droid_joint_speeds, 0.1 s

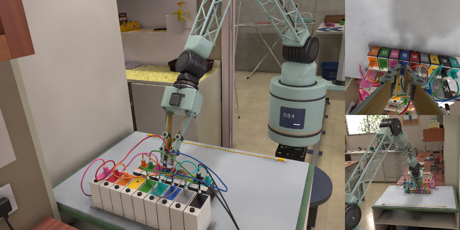R joints 21 44 102 100 12 -117, 970 -284 98, 61 -1 -79, 1 100 -1, 10. Torso joints 49. Base. Camera 1692 170 597, -80 -47 -38, -48 87 -7

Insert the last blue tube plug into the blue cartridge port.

[0.00, 0.03, 0.00, 0.13, 0.00, -0.13, 1.00, 0.000, 0.000, 0.000, 0.00]
